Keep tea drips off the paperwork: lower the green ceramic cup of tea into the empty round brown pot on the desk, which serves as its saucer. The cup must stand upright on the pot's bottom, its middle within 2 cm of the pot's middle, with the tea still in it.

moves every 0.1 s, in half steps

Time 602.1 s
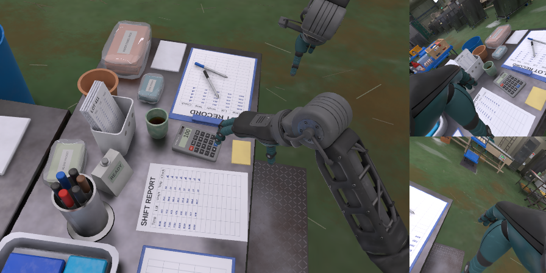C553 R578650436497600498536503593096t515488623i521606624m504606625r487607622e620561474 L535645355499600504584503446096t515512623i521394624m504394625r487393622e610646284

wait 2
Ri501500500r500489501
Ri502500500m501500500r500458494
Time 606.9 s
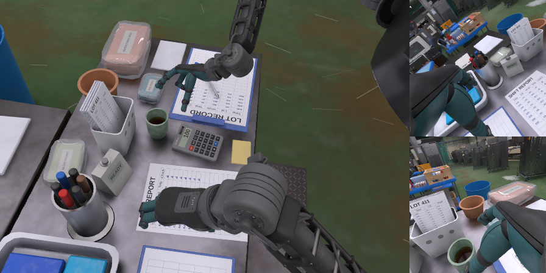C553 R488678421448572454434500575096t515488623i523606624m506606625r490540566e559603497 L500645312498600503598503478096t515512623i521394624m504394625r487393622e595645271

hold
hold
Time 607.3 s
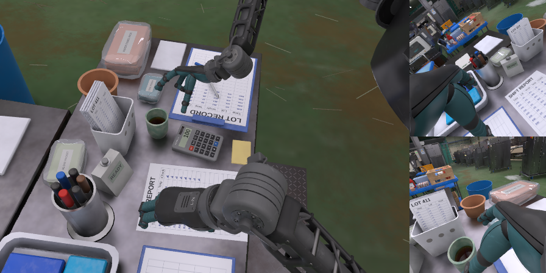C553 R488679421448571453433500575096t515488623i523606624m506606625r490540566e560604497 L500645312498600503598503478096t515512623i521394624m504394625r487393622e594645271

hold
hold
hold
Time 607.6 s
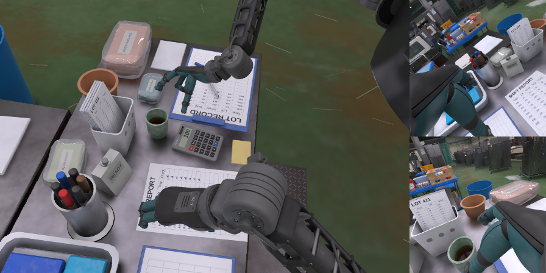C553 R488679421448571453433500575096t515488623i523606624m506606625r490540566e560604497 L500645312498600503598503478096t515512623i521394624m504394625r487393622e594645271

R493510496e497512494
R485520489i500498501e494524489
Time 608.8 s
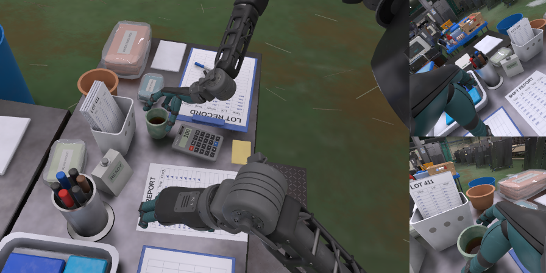C553 R478693413448571453433500574090t515495625i523599626m506599625r490540566e555619488 L500645312498600503598503478096t515512623i521394624m504394625r487393622e595645271

hold
hold
Rt500511500i500490500m500488500
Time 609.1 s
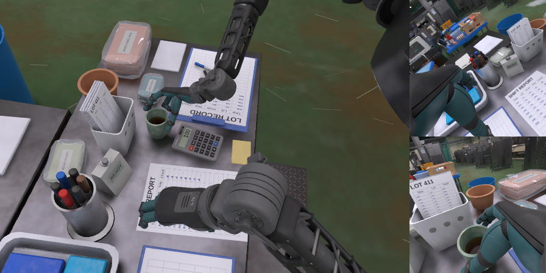C553 R478693413448571453433500575089t515495625i523598625m506599625r490540566e555619488 L500645312498600503598503478096t515512623i521394624m504394625r487393622e595645271

Ri500487500
Rt500510500i500488500m500488500
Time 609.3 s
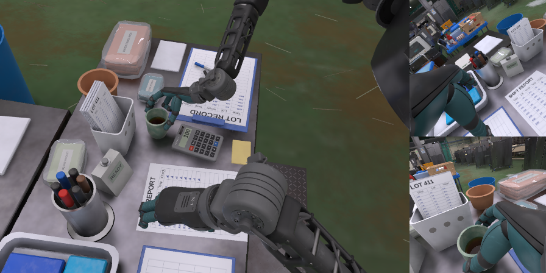C553 R478693413448571453433500575072t515503625i523590625m506590625r490540566e555619488 L500645312498600503598503478096t515512623i521394624m504394625r487393622e595645271

Rt500509499i500488500m500488500
Rt500510500i500501500m500494500
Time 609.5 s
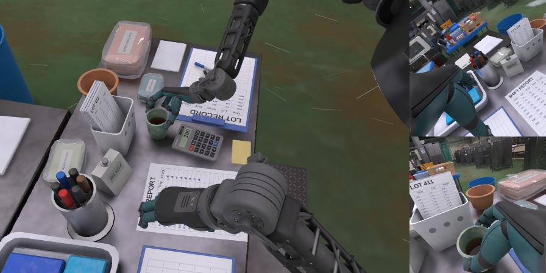C553 R478693413448571453433500575065t515506625i524586625m506586625r490540566e555619488 L500645312498600503598503478096t515512623i521394624m504394625r487393622e595645271

Rt500503500i500499500m501500500
Rt501511500i500496500m500498499r500500498
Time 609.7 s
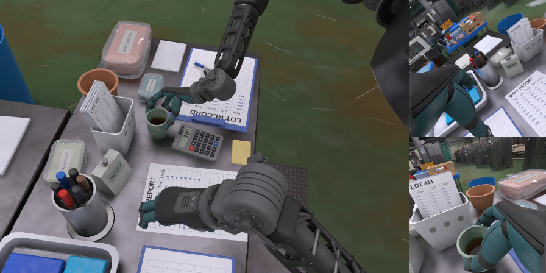C553 R478693413448571453433500575066t515506625i524586625m506586626r490540566e555619488 L500645312498600503598503478096t515512623i521394624m504394625r487393622e595645271

Rt501517500i499490500m500493499r500500497
R499494501t501519499m500491499r500500497
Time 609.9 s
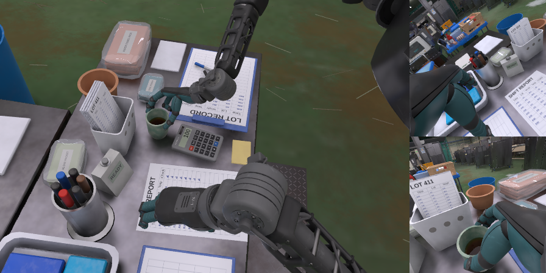C553 R478693413448571453433500575064t515507625i524585626m506585625r490540564e555619488 L500645312498600503598503478096t515512623i521394624m504394625r487393622e595645271

R499480501499500501500t501520498i499489499m500490498r500500497e512504511
R500458508r500500497e518496522
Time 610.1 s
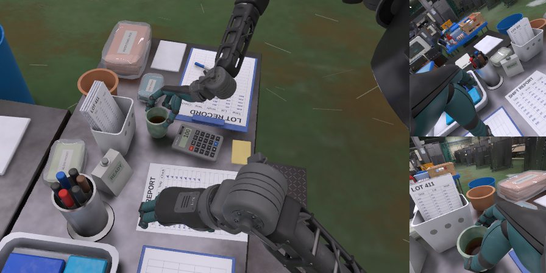C553 R478691413448571453433500575063t515507625i524585626m506585625r490540563e556619489 L500645312498600503598503478096t515512623i521394624m504394625r487393622e595645271

R502440521r500500497
R500428547500502500500m500491499r500500497
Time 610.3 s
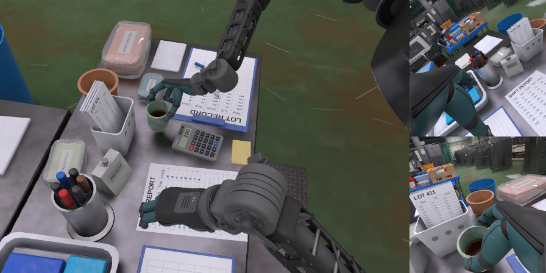C553 R478686415448571453433500574063t514507624i524584625m506585625r490540561e558618492 L500645312498600503598503478096t515512623i521394624m504394625r487393622e594646271

R497428571500504500500
R493438589501506499500r500501497
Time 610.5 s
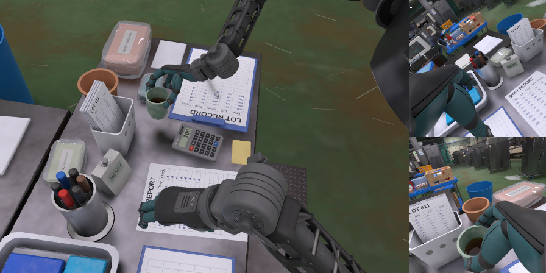C553 R478677424447571454435500576063t514507624i524584625m506585625r490540559e562613497 L500645312498600503598503478096t515512623i521394624m504394625r487393622e594646271

R486448597501506499500
R474458599500508500500
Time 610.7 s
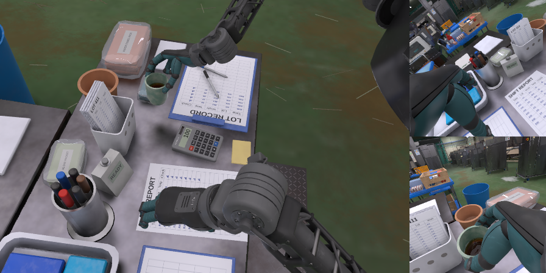C553 R476672434446572456437500577063t514507624i524584625m506585625r490541557e567608502 L500645312498600503598503478096t515512623i521394624m504394625r487393622e594646271

R459466596500508500500t503520499r500501499
R441474587500508500500e513476512
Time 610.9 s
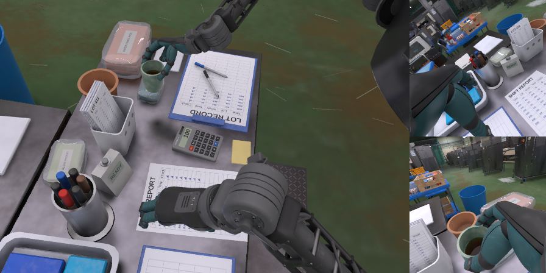C553 R472669444445572457439500579063t515507624i524584625m506585625r490542556e571605505 L500645312498600503598503478096t515512623i521394624m504394625r487393622e594646271

R423480573500508500500e490486496
R407486550503508500500
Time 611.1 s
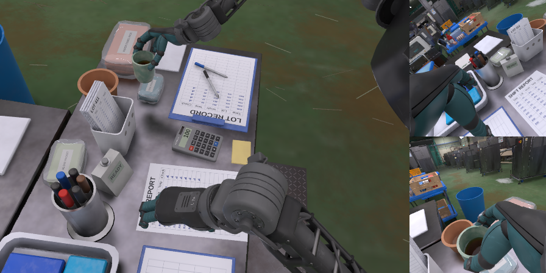C553 R463667451444572459441500581063t515507625i524584625m506585625r490542556e571604505 L500645312498600503598503478096t515512623i521394624m504394625r487393622e594646271

R396494526503508500500
R390498504500508500500
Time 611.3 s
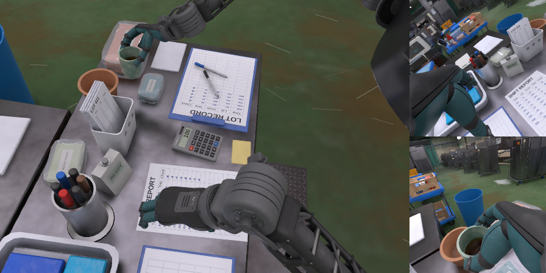C553 R452667453443572461443500582063t515507625i524585625m506585625r490542556e566605502 L500645312498600503598503478096t515512623i521394624m504394625r487393622e594645271

R389502487500508500500
R396506477503508500500e427520426
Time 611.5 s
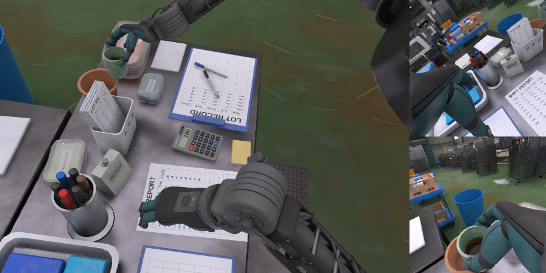C553 R441667452442572462445500584063t515507625i524585625m506585625r490542556e559608496 L500645312498600503598503478096t515512623i521394624m504394625r487393622e594645271

R408508472e429516423
R427508476501504501500e448512435
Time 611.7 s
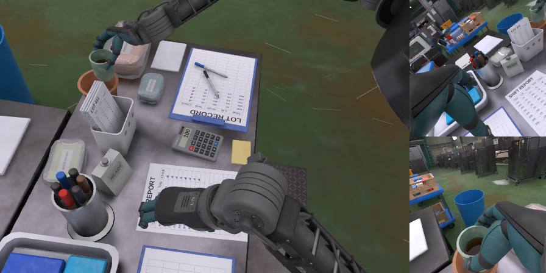C553 R434668450442573463446500584063t515507625i524585625m506585625r490542556e552609488 L500645312498600503598503478096t515512623i521394624m504394625r487393622e594645271

R449510485
R469508493
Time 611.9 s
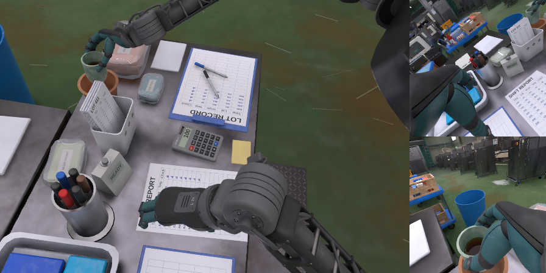C553 R427669448441573464447500585063t515507625i524585625m506584625r490542556e548611482 L500645312498600503598503478096t515512623i521394624m504394625r487393622e594646271

hold
R497500500500500500500
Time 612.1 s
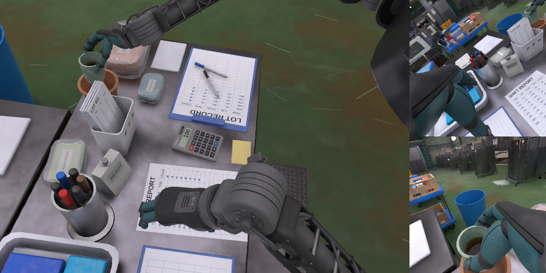C553 R426670448441573464447500585063t515507625i524584625m506584625r490542556e546611481 L500645312498600503598503478096t515512623i521394624m504394625r487393622e594646271

hold
R500500500
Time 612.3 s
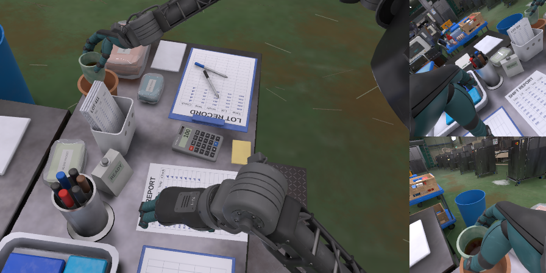C553 R426670448442573464447500585063t515507625i524585625m506584625r490542556e546611481 L500645312498600503598503478096t515512623i521394624m504394625r487393622e594646271

R500508500
R501520501
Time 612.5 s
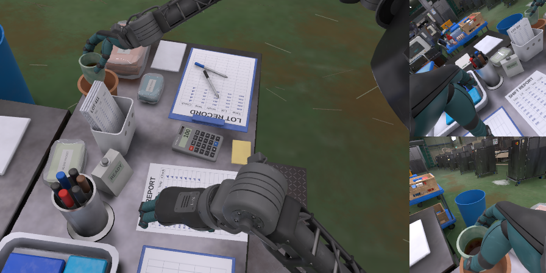C553 R426671448442573464447500585063t515507625i524585625m506584625r490542556e546611480 L500645312498600503598503478096t515512623i521394624m504394625r487393622e594646271

R502534504
R502546504
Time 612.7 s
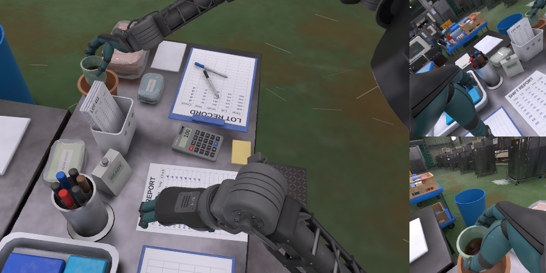C553 R427675449442573464447500585063t515507625i524585625m506584625r490542556e546613480 L500645312498600503598503478096t515512623i521394624m504394625r487393622e594646271

R501554501
R501558499
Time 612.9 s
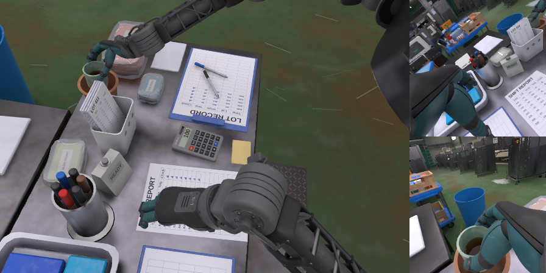C553 R427681448442573464447500585063t515507625i524584625m506584625r490542556e546616478 L500645312498600503598503478096t515512623i521394624m504394625r487393622e594646271

R500554500e494520478
R500546500
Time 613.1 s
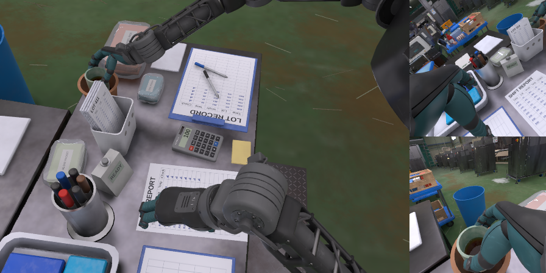C553 R427687448442573464447500585063t515507625i524584625m506584625r490542556e546618476 L500645312498600503598503478096t515512623i521394624m504394625r487393622e594645271

R499536501
R500526500
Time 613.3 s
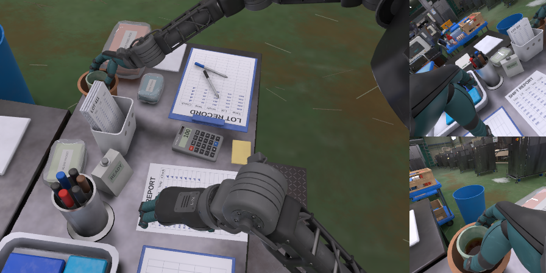C553 R427690449442573464447500585063t515507625i524585625m506584625r490542556e545620474 L500645312498600503598503478096t515512623i521394624m504394625r487393622e594645271

R500514500
R500510500t501520499r500501499
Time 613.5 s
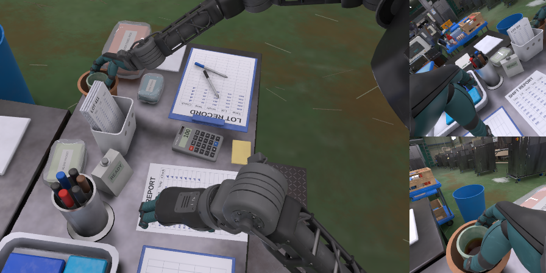C553 R427692448441573464447500585063t515507625i524584625m506584625r490542556e545621473 L500645312498600503598503478096t515512623i521394624m504394625r487393622e594645271

R500508500
R500504500
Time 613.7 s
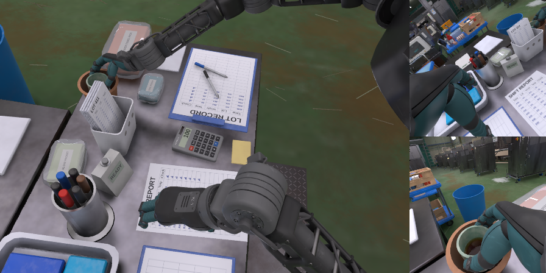C553 R426692448441572464447500585063t516507625i524585625m506584625r490543555e545621472 L500645312498600503598503478096t515512623i521394624m504394625r487393622e594645271

hold
hold
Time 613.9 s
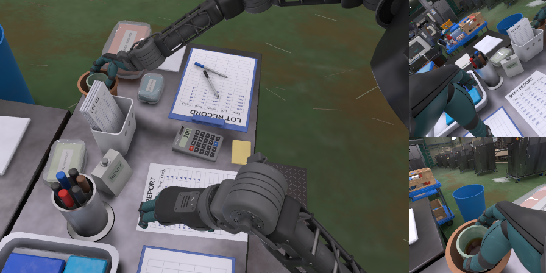C553 R426692448441572464447500585063t516507625i524585625m506584625r490543555e545621472 L500645312498600503598503478096t515512623i521394624m504394625r487393622e594645271

R500500500
hold
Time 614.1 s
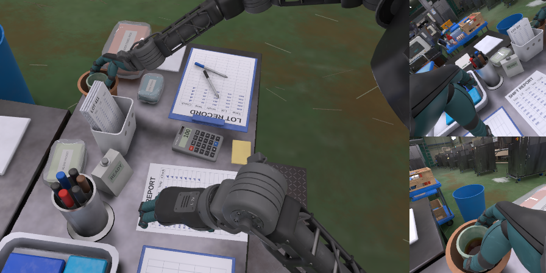C553 R426692448441573464447500585063t516507625i524585625m506584625r490543555e545621472 L500645312498600503598503478096t515512623i521394624m504394625r487393622e594645271

hold
hold
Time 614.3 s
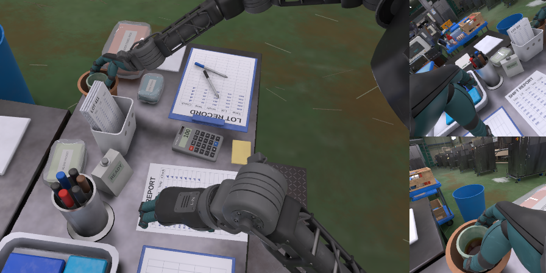C553 R426692449441573464447500585063t516507625i524585625m506584625r490543555e545621472 L500645312498600503598503478096t515512623i521394624m504394625r487393622e594645271

Rt500512499i500494500m500495499
Rt500502500i500499500m500499500
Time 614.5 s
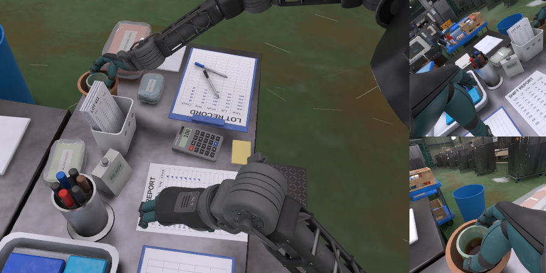C553 R426692449441573464447500585063t516507625i524585625m506585625r490543555e545621472 L500645312498600503598503478096t515512623i521394624m504394625r487393622e594645271

R501502501t500498500i500502500m500502500
Rt500497500i500503500m500503500
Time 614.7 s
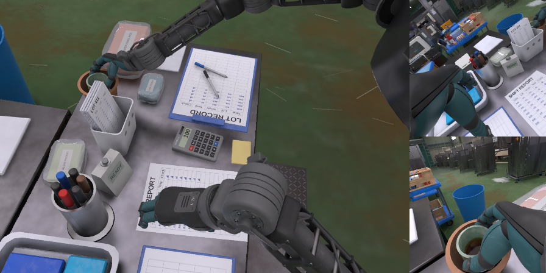C553 R427692449441573464447500585067t516505625i524586625m506586625r490543555e545621472 L500645312498600503598503478096t515512623i521394624m504394625r487393622e594645271

hold
Rt500499500
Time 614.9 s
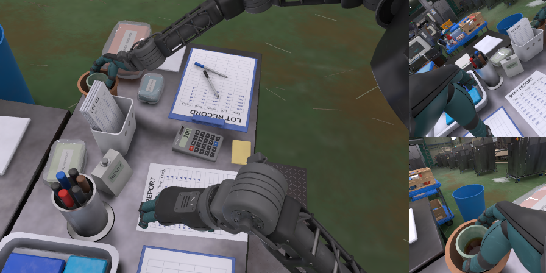C553 R427692449441573464447500585069t516504625i524588625m506587625r490543555e545621473 L500645312498600503598503478096t515512623i521394624m504394625r487393622e594645271

R500494500t499496500i500505500m500505500r500499503
R501482499t499495500r500498506
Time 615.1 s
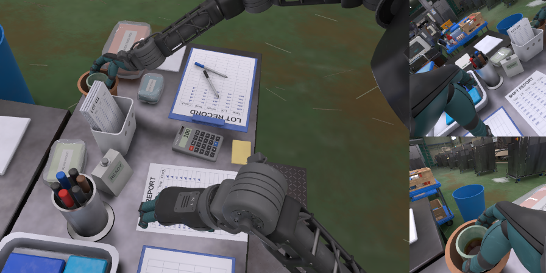C553 R427691449441573464447500585073t516502625i524590625m506590625r490542557e545621473 L500645312498600503598503478096t515512623i521394624m504394625r487393622e594645271

R503464500t499489499i500509500m500510500r500497506
R507448504t499488498i499507500m500510500r500498506
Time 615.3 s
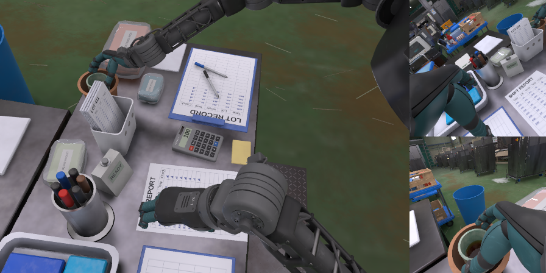C553 R427687449441573464447500585085t515496624i524595625m506595625r490540561e546620475 L500645312498600503598503478096t515512623i521394624m504394625r487393622e594645271

R516436512t500493500i500507500r500499505
R529432522t500498500i500504500
